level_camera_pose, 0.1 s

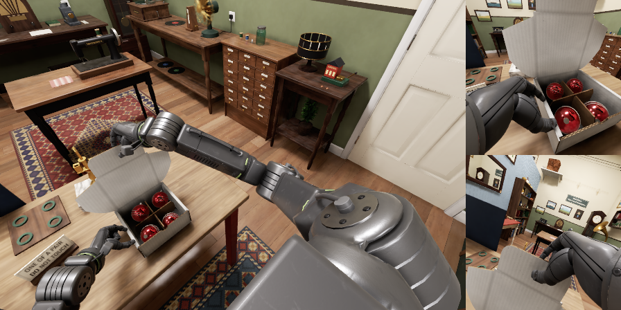R -315 393 416, -57 82 -2, -63 -42 65, 14, tips 13 20 105, 13 56 106, 5 37 63, -9 33 55, -18 33 50. L -309 602 264, 46 76 45, 69 0 -72, 24, tips 13 -14 104, 13 -65 105, 5 -37 62, -9 -34 55, -18 -33 50. Base. Head -43 45. Camera 691, 0 71 71, 100 0 0
R421598354443582498437458565014t500500500i500500500m500500500r500500500l500500500 L423651316546576545569500428024t500500500i500500500m500500500r500500500l500500500 B500500500 E500500

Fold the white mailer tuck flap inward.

R421599354443582498437458565008t499504500i500494500 L423651316546577545570500428024t499499500i499500500r500500499l500500499
